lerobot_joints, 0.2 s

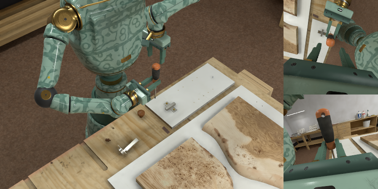R joints 47 47 -75 104 -23 44 -127, 384 -25 1073, -1 100 8, 100 1 0, 26. L joints 114 10 -91 98 -106 109 -32, 381 -20 1203, 1 0 -100, -99 -10 -1, 56. Torso joints 417. Base. Camera 1263 -820 2274, -52 43 -74, 64 76 -1
{"right_j1.pos": 47.0, "right_j2.pos": 46.9, "right_j3.pos": -74.6, "right_j4.pos": 103.6, "right_j5.pos": -22.8, "right_j6.pos": 44.2, "right_j7.pos": -127.4, "right_grip.pos": 24, "left_j1.pos": 113.5, "left_j2.pos": 9.8, "left_j3.pos": -90.9, "left_j4.pos": 97.6, "left_j5.pos": -106.2, "left_j6.pos": 109.5, "left_j7.pos": -31.7, "left_grip.pos": 51, "t1.pos": 416.7, "forward.pos": 0.0, "left.pos": 0.0, "turn_left.pos": 0.0}

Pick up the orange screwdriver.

{"right_j1.pos": 45.8, "right_j2.pos": 46.2, "right_j3.pos": -73.6, "right_j4.pos": 103.4, "right_j5.pos": -22.2, "right_j6.pos": 43.9, "right_j7.pos": -128.6, "right_grip.pos": 0, "left_j1.pos": 113.4, "left_j2.pos": 9.8, "left_j3.pos": -90.9, "left_j4.pos": 97.6, "left_j5.pos": -106.2, "left_j6.pos": 109.5, "left_j7.pos": -31.5, "left_grip.pos": 51, "t1.pos": 416.9, "forward.pos": 0.1, "left.pos": -0.2, "turn_left.pos": 0.0}
